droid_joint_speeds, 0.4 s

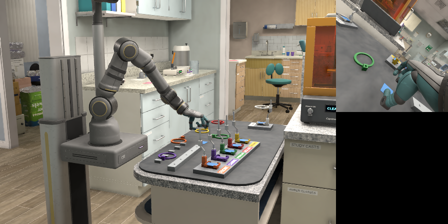R joints -16 17 37 128 81 -42 -43, 404 276 62, 23 14 -96, 97 -6 22, 26, tips 13 13 91, 13 66 91, 5 37 63. Torso joints 476. Base. Camera 968 -1320 481, -41 89 -19, 91 41 -1

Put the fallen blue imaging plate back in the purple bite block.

[0.45, 0.09, -0.03, 0.11, -1.06, 0.58, 1.16, 0.68, 0.000, 0.000, 0.000, 0.000, 0.000, 0.000, 0.000, 0.000, 0.000, 0.000, 0.000, 0.000, 0.000]
